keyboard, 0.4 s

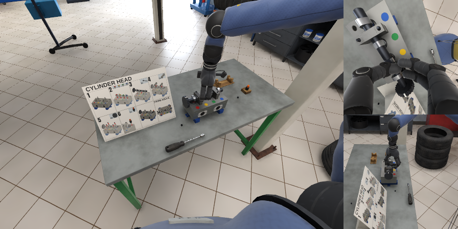R 168 563 613, -1 100 0, -10 0 -100, 0, tips 0 -9 158, 15 2 157, -15 15 161. Base. Head -12 49. Camera 1539, 0 76 65, 100 0 0

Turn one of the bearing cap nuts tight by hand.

> a2 s6 e40 index 0 -1 0
